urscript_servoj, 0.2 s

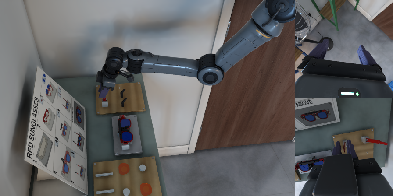R joints 11 22 60 70 -5 -76 -14, 321 -777 915, 16 -28 -95, -70 -71 10, 22. L joints 82 33 -105 93 -48 14 -134, 476 46 1015, -10 -51 -85, -97 25 -3, 94. Torso joints 565. Base. Camera 951 -109 1811, -58 -40 -71, -60 80 4
servoj([0.1998, 0.3903, 1.0491, 1.2189, -0.0857, -1.3254, -0.2409]) # right
rq_move(195) # right
servoj([1.4322, 0.5769, -1.8272, 1.6195, -0.8326, 0.2377, -2.3465]) # left
rq_move(0) # left
set_torso([0.565])
set_base([0.000, 0.000, 0.0000])

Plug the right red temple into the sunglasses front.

servoj([0.1999, 0.3911, 1.0487, 1.2184, -0.0856, -1.3243, -0.2406]) # right
rq_move(255) # right
set_base([0.000, 0.000, 0.0001])
